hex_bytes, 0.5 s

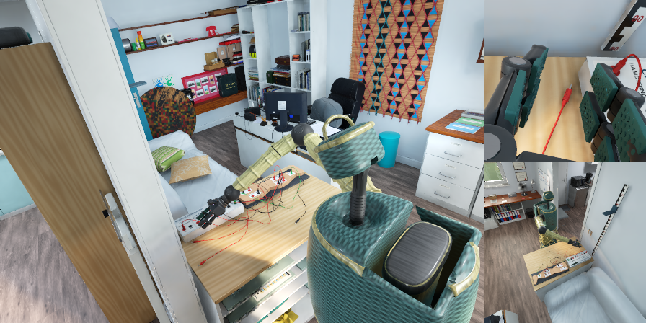R -351 973 1151, -79 56 -23, -27 0 96, 44. Base. Camera 1954, -6 48 88, 99 13 0

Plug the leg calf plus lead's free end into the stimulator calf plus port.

5B58D0BD8624AEF8F59B7800800800
